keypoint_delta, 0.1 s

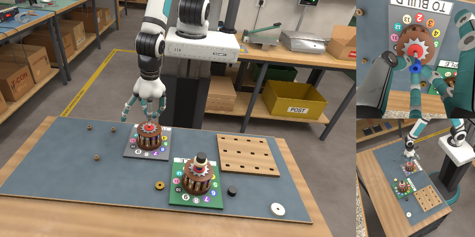R -63 475 641, 0 100 0, 67 0 -74, 15, tips 0 -16 146, 90 -29 144, 9 12 146, -9 12 147, -89 -29 145. Base. Camera 639, 5 60 80, 100 -8 0

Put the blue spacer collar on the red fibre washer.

R500504500511500489491499511t500512493i500500500m493491494r508491494l500500500 B500500500
